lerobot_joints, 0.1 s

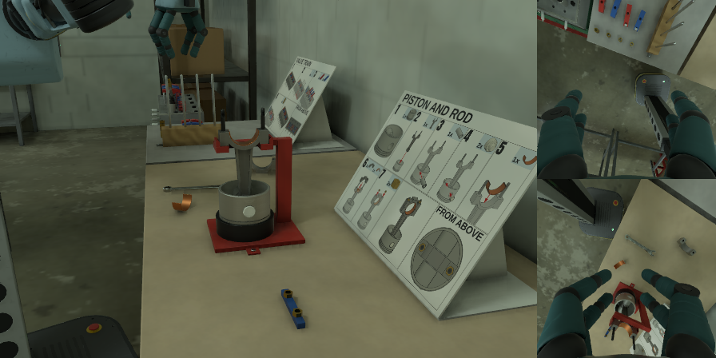R joints 118 87 -89 129 115 -108 38, 319 -303 347, -2 11 -99, 99 17 -1, 38, tips 19 -27 131, 19 27 132, -19 27 131, -19 -27 131. L joints 146 72 -114 107 -65 113 -53, 377 346 422, 0 0 -100, 0 -100 0, 112, tips 19 66 131, 19 -66 131, -19 -66 131, -19 66 131. Torso joints 740. Base. Camera -76 -1289 416, 51 80 -33, 85 -53 0
{"right_j1.pos": 117.8, "right_j2.pos": 87.3, "right_j3.pos": -89.1, "right_j4.pos": 129.0, "right_j5.pos": 115.5, "right_j6.pos": -107.5, "right_j7.pos": 37.7, "right_grip.pos": 34, "right_thumb_x.pos": 18.6, "right_thumb_y.pos": -26.8, "right_thumb_z.pos": 130.9, "right_index_x.pos": 18.6, "right_index_y.pos": 27.3, "right_index_z.pos": 131.6, "right_middle_x.pos": -18.6, "right_middle_y.pos": 27.3, "right_middle_z.pos": 130.7, "right_ring_x.pos": -18.6, "right_ring_y.pos": -27.3, "right_ring_z.pos": 131.1, "left_j1.pos": 146.3, "left_j2.pos": 72.3, "left_j3.pos": -114.3, "left_j4.pos": 107.4, "left_j5.pos": -64.9, "left_j6.pos": 113.3, "left_j7.pos": -53.1, "left_grip.pos": 100, "left_thumb_x.pos": 18.6, "left_thumb_y.pos": 66.1, "left_thumb_z.pos": 131.1, "left_index_x.pos": 18.6, "left_index_y.pos": -66.1, "left_index_z.pos": 131.1, "left_middle_x.pos": -18.6, "left_middle_y.pos": -66.1, "left_middle_z.pos": 131.1, "left_ring_x.pos": -18.6, "left_ring_y.pos": 66.1, "left_ring_z.pos": 131.0, "t1.pos": 740.1, "forward.pos": 0.0, "left.pos": 0.0, "turn_left.pos": 0.0}

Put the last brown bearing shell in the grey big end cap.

{"right_j1.pos": 117.8, "right_j2.pos": 87.4, "right_j3.pos": -89.1, "right_j4.pos": 128.9, "right_j5.pos": 115.4, "right_j6.pos": -107.5, "right_j7.pos": 37.4, "right_grip.pos": 34, "right_thumb_x.pos": 18.6, "right_thumb_y.pos": -26.9, "right_thumb_z.pos": 130.9, "right_index_x.pos": 18.6, "right_index_y.pos": 27.2, "right_index_z.pos": 131.6, "right_middle_x.pos": -18.6, "right_middle_y.pos": 27.2, "right_middle_z.pos": 130.3, "right_ring_x.pos": -18.6, "right_ring_y.pos": -26.6, "right_ring_z.pos": 131.4, "left_j1.pos": 146.3, "left_j2.pos": 72.1, "left_j3.pos": -114.3, "left_j4.pos": 107.4, "left_j5.pos": -64.8, "left_j6.pos": 113.2, "left_j7.pos": -53.0, "left_grip.pos": 100, "left_thumb_x.pos": 18.6, "left_thumb_y.pos": 66.1, "left_thumb_z.pos": 131.0, "left_index_x.pos": 18.6, "left_index_y.pos": -66.1, "left_index_z.pos": 131.1, "left_middle_x.pos": -18.6, "left_middle_y.pos": -66.1, "left_middle_z.pos": 131.1, "left_ring_x.pos": -18.6, "left_ring_y.pos": 66.1, "left_ring_z.pos": 131.0, "t1.pos": 740.1, "forward.pos": 6.3, "left.pos": 50.3, "turn_left.pos": 0.0}
